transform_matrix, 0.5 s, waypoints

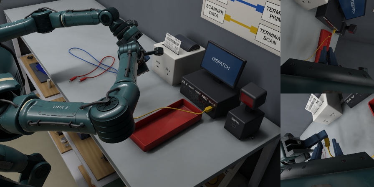R 545 -170 195, 62 50 -61, -4 -75 -66, 33. L 582 -159 192, 29 -71 -64, 0 -67 74, 7. Base. Camera -53 -878 754, 52 60 -61, 77 -63 3
right matrix: 0.784 -0.044 0.619 0.545 -0.437 -0.748 0.500 -0.170 0.441 -0.663 -0.605 0.195; gripper: 0.033
left matrix: 0.957 0.001 0.289 0.582 0.216 -0.668 -0.712 -0.159 0.193 0.744 -0.639 0.192; gripper: 0.007
base: 0.000 0.000 0.000

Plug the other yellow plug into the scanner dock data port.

right matrix: 0.784 -0.043 0.620 0.545 -0.437 -0.747 0.500 -0.170 0.442 -0.663 -0.605 0.194; gripper: 0.000
left matrix: 0.957 0.001 0.289 0.582 0.216 -0.668 -0.712 -0.159 0.193 0.744 -0.640 0.192; gripper: 0.000
